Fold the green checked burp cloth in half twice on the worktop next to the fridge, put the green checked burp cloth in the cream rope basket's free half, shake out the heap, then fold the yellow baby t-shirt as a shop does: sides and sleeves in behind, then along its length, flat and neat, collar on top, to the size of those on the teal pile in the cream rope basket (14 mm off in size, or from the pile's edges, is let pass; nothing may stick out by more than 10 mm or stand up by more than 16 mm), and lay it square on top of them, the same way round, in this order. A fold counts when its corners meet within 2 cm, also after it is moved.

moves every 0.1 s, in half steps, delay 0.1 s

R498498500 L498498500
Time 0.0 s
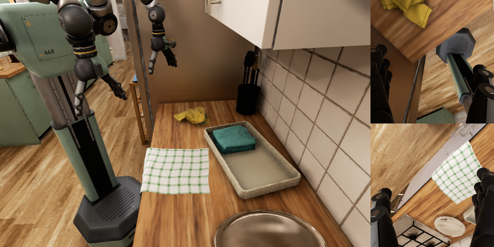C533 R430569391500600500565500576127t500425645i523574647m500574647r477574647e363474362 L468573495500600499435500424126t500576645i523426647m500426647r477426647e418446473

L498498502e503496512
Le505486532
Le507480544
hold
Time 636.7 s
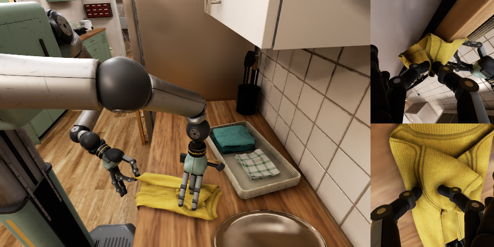C533 R503646365494598482470481406023t500475644i523592637m500516646r477592637e471531331 L446646383580544459560433545000t500508646i523415642m500491648r477422645e395592481

R498502504500496500500i500505497r500505497
R499502508500494500500i500504497r500504497
R501502510500494500500t500499501
R501502512502494500500i500502498r500502498
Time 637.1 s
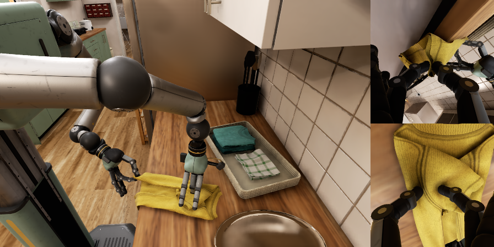C533 R504646366495598481472481406022t500477644i523598633m500516646r477597634e471531332 L446646383580544459560433545000t500508646i523415642m500491648r477422645e395592481

R499502512502494500500
R499502512500494500500
R500504514502492500500i500505496
R500504514502492500500t500497501
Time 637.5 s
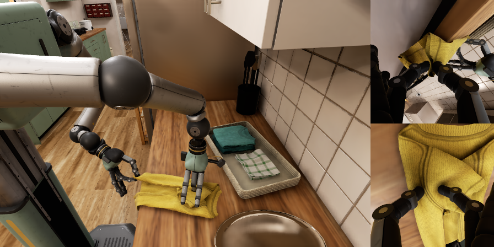C533 R505646369495598482477481404020t500479644i523597634m500516646r477599632e470531334 L446646383580544459560433545000t500508646i523415642m500491648r477422645e395592481

R500502514502492500500t500497501m500499500
R500504514502492500500r500501499
R499504512500494500500
R500502514500494500500
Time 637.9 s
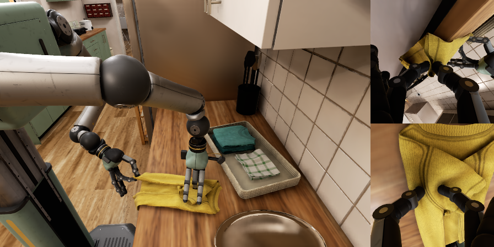C533 R505646372496598483482483403019t500480643i523601631m500516646r477600631e470531336 L446646383580544459559433545000t500508646i523415642m500491648r477422645e395592481

R500504514502492500500
R500504514502492500500
R498502514502494500500
R498504514502494500500
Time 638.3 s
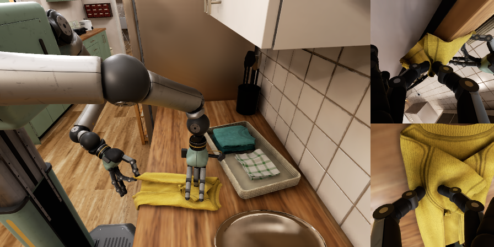C533 R506646375497599484487483402018t500480643i523601631m500516646r477600631e469531339 L446646383580544459559433545000t500508646i523415642m500491648r477422645e395592481

R498504514502492500500
R498504514502492500500
R498504514500492498500
R497502512500494500500
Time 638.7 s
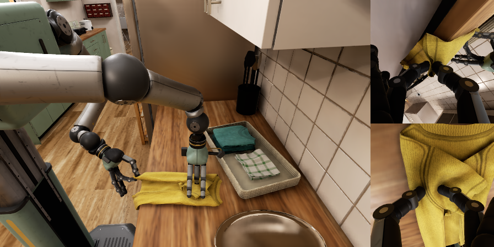C533 R506646378498599485492484402018t500480643i523601631m500516646r477600631e468532341 L446646383580544459559433545000t500508646i523415642m500491648r477422645e395592481

R497504512502494500500
R495504511502494500500
R495504509
R497504506500496500500
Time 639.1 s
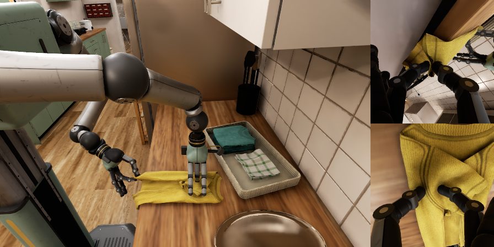C533 R506646380499599485496485401018t500481643i523601631m500516646r477600631e468532343 L446646383580544459559433545000t500508646i523415642m500491648r477422645e395592481

R496502504
hold
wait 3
R496500500 Lt500490496r500500499
R496496500 Lt500496497i500495496m500508496r500493496
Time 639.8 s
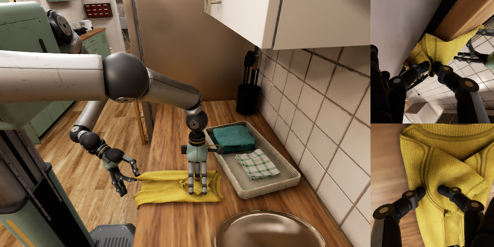C533 R506646381500599485498485401018t500481643i523601631m500516646r477600631e467532344 L446646383580544459559433545000t500508646i523415642m500491648r477422645e395592481

R496490500e500504496 L498500498t500505498i500488491m500498498r500484491
R496484500t500497501e501504492 Lt500511498m500492498r500482489
R498478498 L498502498t500511499i500487490m500490499r500486491
R498474496 Lt500509500r500489492
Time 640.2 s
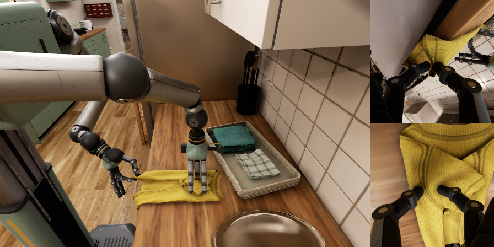C533 R506644381499599485498485401021t500477644i523601631m500516646r477600631e468532343 L446646384580544459560433545004t500512645i523406636m500490646r477410638e395592481

R498472496i500502498m500507501r500502498 Lt500504500i500494495m500496500
R498474496502500500500m500506500 L498500498m500499500r500494496
R496478496506506499500t500497500m500509500
R493480495510512497500t500493500m500509500 L496500498
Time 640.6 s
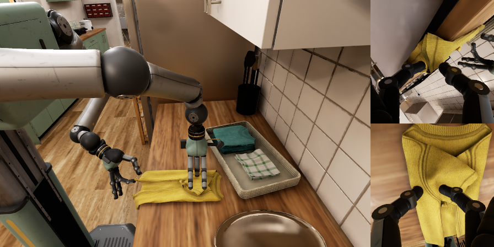C533 R506639381500599485498485401026t500477645i523601630m500519647r477601630e469528340 L446646384580544459559433545020t500520645i523398629m500482646r477399630e395592481

R489482487513516495500t500490500m500511500 L490500499
R482482482517520494500t500488500m500511500 L486498500
R473482477519522494500t500488500m500512500 L482496502
R469482471519522494500t500488500m500511500 L478498504
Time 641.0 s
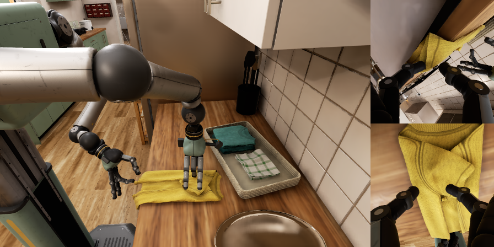C533 R504636379502600495486495401045t500468645i523601631m500531646r477602629e472525327 L444646384580544459560433545020t500519645i523398629m500482646r477398630e394592481

R462482468519522494500m500508500 L476498505
R458482466519522494500 L476496505t500502500m500498500
R454484465517520494500 L478496504t500506500m500494500
R452486463517520494500 L482498504t500509500m500491500e483496506
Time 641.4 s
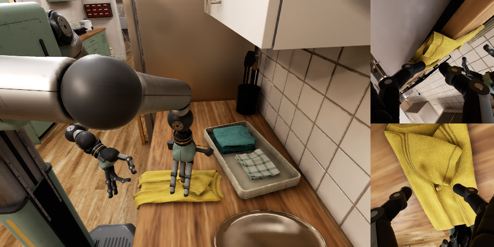C533 R497632373508599508470510405066t500458645i523601631m500541646r477602629e472524306 L440646385580544459560433545020t500520645i523398629m500482646r477398630e391592482

R450488463519522494500 L486498503t500511500m500489500e481496506
R448490463519522494500 L490498503t500512500m500488500e485496506
R446492464518522496500 L494500503506508495500t500513500m500488500e497494510
R444494466520522496500 L496500502511514491500t500513500m500488500
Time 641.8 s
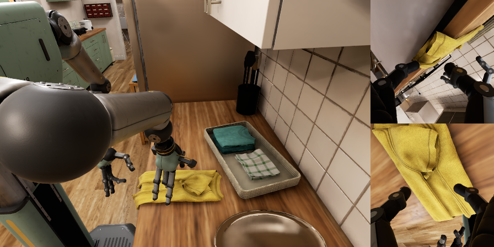C533 R486629366515597520456525414067t500457645i523601631m500541646r477602629e467525286 L437646386580544459560433545041t500530645i523398629m500471646r477398630e387591483

R446496470519522494500 L498500504513518491500t500510500m500491500
R447496474517520492500 L500500504513518491500t500507500
R447498478519516492500 L500500504513518491500
R448502482519512490500 L498500502513518491500
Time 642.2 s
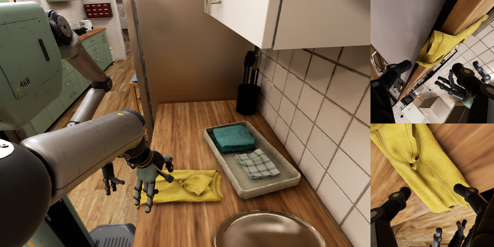C533 R475628359524592530444538426067t500457645i523601631m500541646r477602629e458529269 L437646387578543454559426531065t500542645i523398629m500459647r477398630e389589487

R446506484521506486500 L498500504515518490500
R442508486520502484500e422538430 L498500504513518491500
R438514485520500484500e412542433 L500500502513518489500
R438516487520500482500e407548442 L498502502513518489500
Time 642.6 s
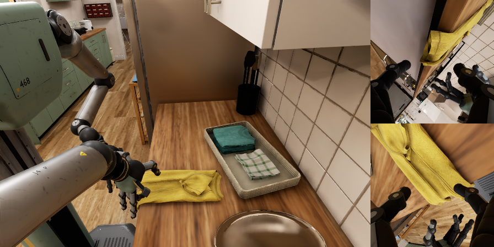C533 R464629356534585541444553436067t500457645i523601631m500541646r477602629e443537254 L437646387574543448557419515067t500543645i523398629m500459646r477398630e392585491

R440520486520500482500 L498502502513518491500
R446520488520500480500 L500500504513518491500
R455524491520502480500e426556482 L502502504513516491500
R461524492520502482500 L500502504513516491500
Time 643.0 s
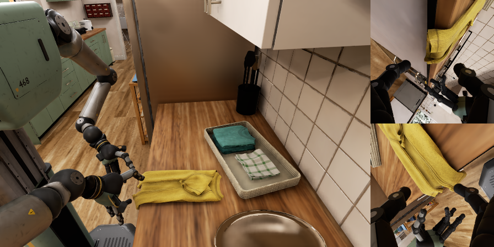C533 R451633353543574552452568444067t500457645i523601631m500541646r477602629e425547245 L437646388570543443551414499067t500543645i523398629m500459646r477398630e396582494

R465526496518500484500 L500502502513518491500
R474524499514498484500 L500502502513518491500
R474528501513498487500 L502502504513518491500
R476530501513498489500 L500502502513518491500
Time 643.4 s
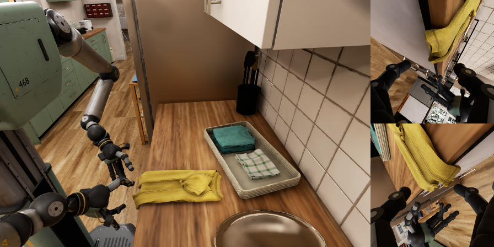C533 R443639352551561560460579453067t500457645i523601631m500541646r477602629e416556244 L437647388566544439544412484067t500543645i523398629m500459646r477398630e399579496

R480530502513498491500 L500502502513516491500
R482528504511498491500 L500502502511516493500
R488524503509498493500 L500502502509514493500
R492520503508498495500 L500502500507510493500
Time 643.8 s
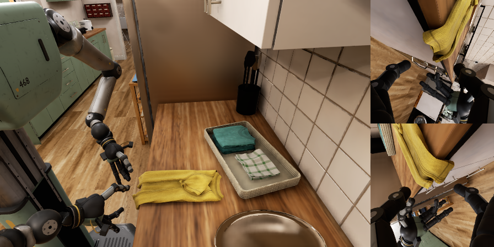C533 R439645352555551566467586460067t500457645i523601631m500541646r477602629e413563247 L438648388560546435536411471067t500543645i523398629m500459646r477398630e401576498

R496514502504498496500 L500502500506506495500
R496508502 L500500500504504498500
R498504502502500498500
hold
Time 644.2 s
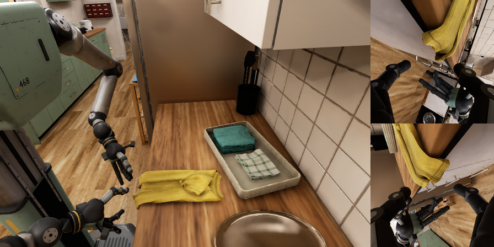C533 R438649353555547569471588463067t500457645i523601631m500541646r477602629e413566249 L438648388558547434531412465067t500543645i523398629m500459646r477398630e403575499

hold
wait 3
R498500502 L498498502
hold
hold
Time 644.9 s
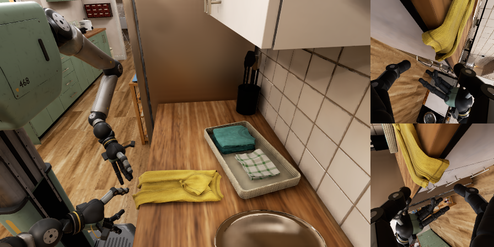C533 R438649353556546569471589464067t500457645i523601631m500541646r477602629e413567249 L438648388558547434531412465067t500543645i523398629m500459646r477398630e403574499

hold
R500500502t500499500m500502500 L502502500t500501500m500499500
R504504504 L504504500
R509508507 L508506497
R513510509 L511508495498500500500m500499500
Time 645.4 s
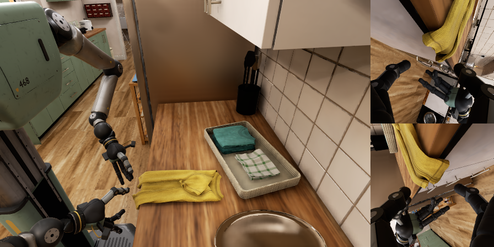C533 R439649354556546569471589464069t500456645i523601631m500542646r477602629e413567250 L439649388558547434531412465068t500544645i523398629m500458646r477398630e403575499

R515510510 L513510495e517504490
R515512510 L513512495
R517512510 L515514494
R517512510 L513512495500500498500
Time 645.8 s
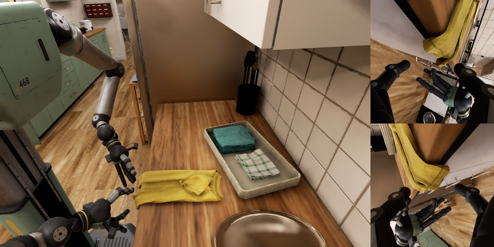C533 R443652356556546569471589464070t500456645i523601631m500543646r477602629e415569252 L442651387558546433531411465069t500544645i523398629m500458646r477398630e406576497

R513512511502500500500 L511510495
R511510509 L510510497
R509506505 L508508497498500500500
R506504503 L504504498
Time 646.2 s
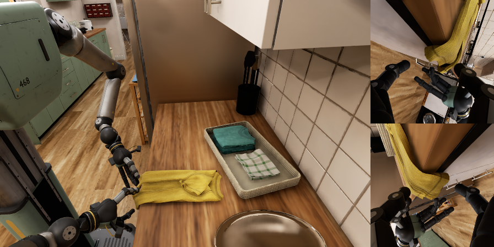C533 R446655358556546569471589465070t500456645i523601631m500543646r477602629e417571254 L445654386559546433530411466069t500544645i523398629m500457646r477398630e407577495

hold
hold
hold
Rt500496500m500503500 L500498500t500504500m500497500
R500498500t500493500m500506500 L502498500t500507500m500494500
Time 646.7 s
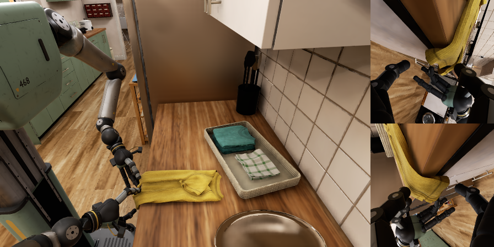C533 R447656358556546569471589465070t500456645i523601631m500543646r477602629e417571255 L446655386559545433530411466069t500544645i523398629m500457646r477398630e407577494

R502498500 L504496500m500494500
R506498501 L506496499
R506496501 L508496499t500502500
R506496501 L510496501
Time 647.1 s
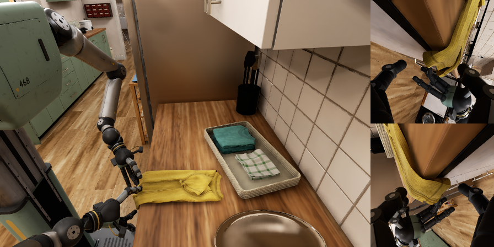C533 R448655358556546569471589465081t500450645i523601631m500548646r477602629e417571255 L447654386559545433530411466081t500550645i523398629m500452646r477398630e408577494

R506496499 L510494501
R506498499 L508494499502502500500
R506498499 L508494499
R506496499 L510494499500500498500
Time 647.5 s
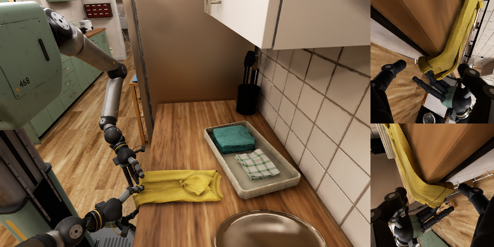C533 R450655358556546569471589465082t500450645i523601631m500549646r477602629e418571255 L450653386558546433530411465081t500550645i523398629m500451646r477398630e409576495

R506496499 L508494499
R506498501e510496503 L508494499
R506498501 L510496501
R506496501 L510496501
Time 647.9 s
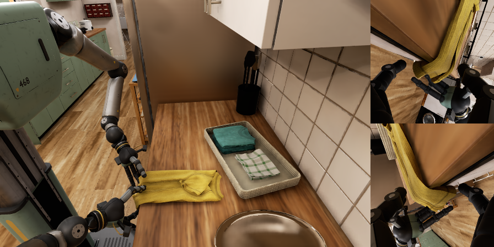C533 R452655358556546569471589465082t500450645i523601631m500549646r477602629e419570255 L452652385559545433529411466081t500550645i523398629m500451646r477398630e410576495

R506496499 L508494499
R506496499 L508494499
R504498500 L506496499
R502498500
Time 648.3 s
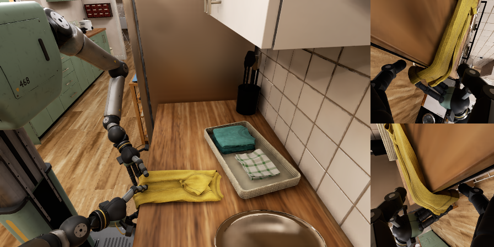C533 R453654358556546569471589465082t500450645i523601631m500549646r477602629e420569255 L454651385559545433529411466081t500550645i523398629m500451646r477398630e411575495

hold
L498498500
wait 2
R498498500500500498500t500503500m500499500 L496498502t500499500m500501500
R498496498t500506500i500501499m500493500r500500501 L496494502t500495500i500502502m500506500r500500499
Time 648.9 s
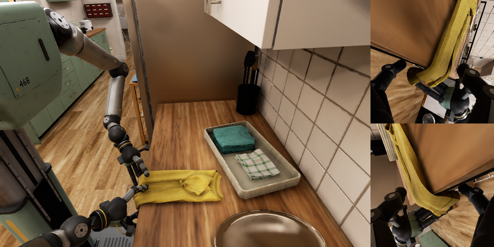C533 R454654358556546569471589465082t500450645i523601631m500549646r477602629e420569255 L455651385558545433529411466081t500550645i523398629m500451646r477398630e411575495

R496494500t500503500i500502498m500498500 L496494502t500498500i500499500m500502500r500499499
R496492500t500504500m500496500 L496494500502500500500t500496500m500504500
R498492500m500497500r500499500 L496494500m500503500
R498492498m500499500 L496492500m500505500
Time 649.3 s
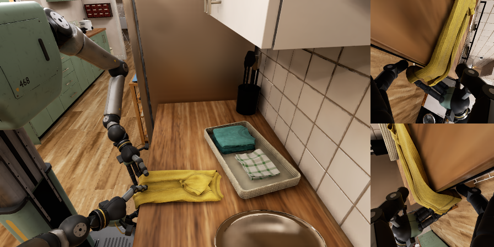C533 R453653358556545569472589465074t500454645i523600631m500545646r477603629e420569254 L454650386558546433529411465074t500547645i523397629m500455646r477400631e411574495

R496490500t500502500 L494494501t500497500
R494490501t500505500 L492494501t500497500i500499499m500505500
R490490501m500499500 L490492501t500496500
R488492499t500505500 L488492499t500495500m500504500
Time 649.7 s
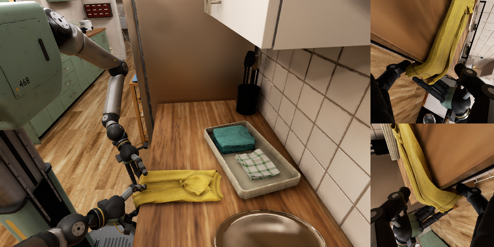C533 R453651358556545569472589465071t500457645i523600631m500545646r477598633e420568253 L453649386558546433529411465067t500544645i523399630m500460646r477399631e411574496

R488494499t500505500 L488494499m500503500
R488494499t500502500i500502498m500494500r500504497 L490494499t500495500m500504500
R488492501m500498500r500505496 L490492499t500495500m500504500
R488494501t500503500m500496500 L490492499t500495500m500505500
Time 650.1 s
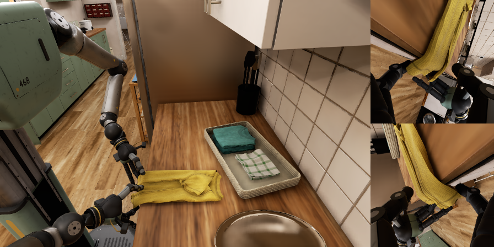C533 R451650358556545569472589464065t500461645i523600631m500543646r477599632e419568253 L451648386558546433529411465058t500540645i523399631m500464647r477399631e410574497

R488494499t500505500m500495500 L490494499t500495500
R488494499m500493500 L490496501t500498500m500503500
R490494499t500505500m500491500 L490496501t500494499i500501500m500508499r500501500
R490496501t500505500m500494500 L492496501t500498500i500498498m500503500r500498498
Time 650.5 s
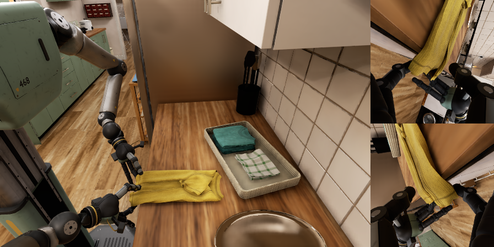C533 R448649358556545569472589464055t500464645i523600632m500537646r477602630e418567252 L449647386558546433529411465050t500536645i523399631m500468647r477399631e409574497

R492496501t500505500m500495500 L492496501t500495500i500498498m500503500
R492496499t500505500m500495500 L492496501t500498500m500503500
R494496499t500505500m500495500 Lt500495499i500499499m500508498r500499499
R494498499m500495500 L496498500t500498500i500497497m500502500r500497497
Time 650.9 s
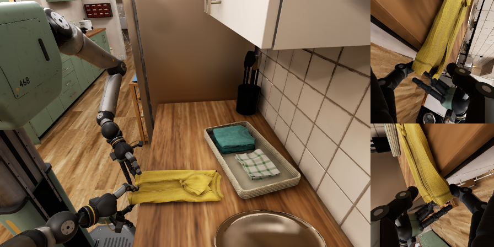C533 R447648358556545569472589464044t500469645i523600632m500531647r477602630e417567252 L448646386558546433529411465041t500532645i523401632m500473646r477400632e408573498

Rt500502500m500498500r500501499 L496498500t500499500
Rt500505499i500501499m500493499r500499500 Lt500496500i500497498m500504500r500497498
R498498500t500501500i500503497m500499500r500501499 Lt500499501i500496496m500499501r500496496
Rt500504499i500502498m500495499r500501499 Lt500499500m500501500
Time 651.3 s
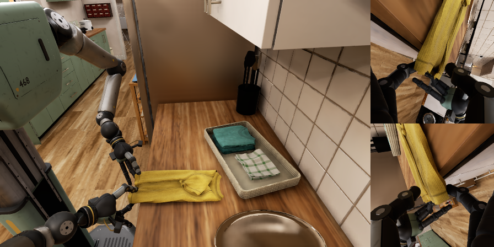C533 R447648358556545569472589465035t500473645i523599632m500526646r477600632e417567251 L448646386558546433529411465035t500529645i523400632m500476646r477400632e408573498

Rt500499500i500504496m500501500r500504496 Lt500499500m500497500
Lt500499500m500498500
Rm500502501
Rr500502498
hold
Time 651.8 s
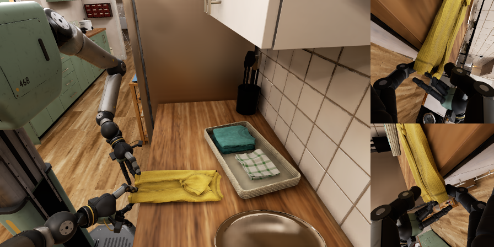C533 R447648358556545569472589465036t500473644i523599632m500526647r477598633e417567251 L448646386558546433529411465036t500528645i523397629m500474646r477397629e408573498

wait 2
R498496502r500502498 L500496498498498500500
Rt500501501i500504497m500498500r500504496 Lt500498500m500501500
R496498502t500504501m500494500 Lt500495500m500504500
R496500502 L498502500
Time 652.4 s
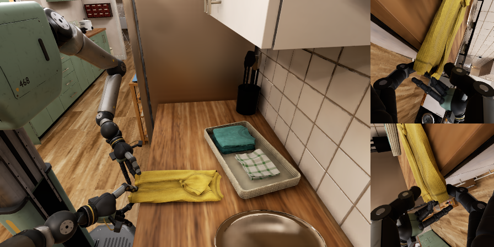C533 R447648358556545569472589464035t500473645i523600631m500526647r477598634e417567251 L448646386559545433530411466035t500527645i523397629m500475646r477397629e408574497

R496502502t500505500m500494500 L498504500t500495500m500504500
R496502500t500506500m500494500 L498504502t500495500m500504500
R496504498t500506500m500494500 L498504502t500495500m500504500
R496504498t500506500m500494500 L496504502t500495500m500504500
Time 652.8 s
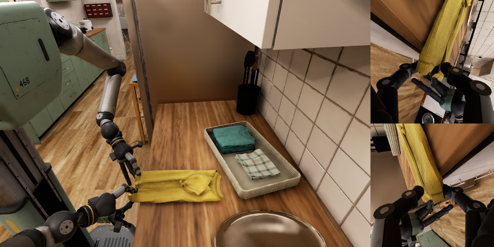C533 R446648358556545569472589465022t500479645i523603629m500518647r477598633e417568252 L448646386559545433530411466024t500521645i523397629m500479646r477397629e408574497

R496504498t500506500m500494500 L496504502t500495500m500504500
R498504498t500506500m500494500 L496504502t500495500m500504500
R498504498t500506500m500494500 L496504502t500495500m500504500
R496504498t500506500m500494500 L496504502t500495500m500504500
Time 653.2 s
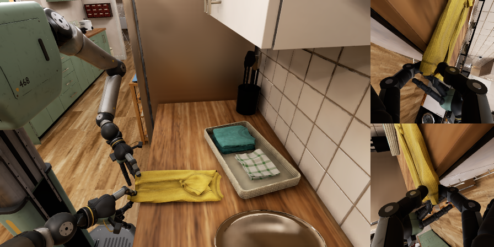C533 R446649358556545569472589465009t500485645i523603629m500512647r477598633e416568252 L448648386559545433530411466014t500516645i523397629m500484646r477397629e407574497

R496504498t500506500m500494500 L496504502t500495500m500504500
R496504498t500506500m500494500 L496504502t500495500m500504500
R496504496t500506499m500493499 L496504502t500495500m500505500
R496504496t500507499m500492499 L496504500t500495500m500505500
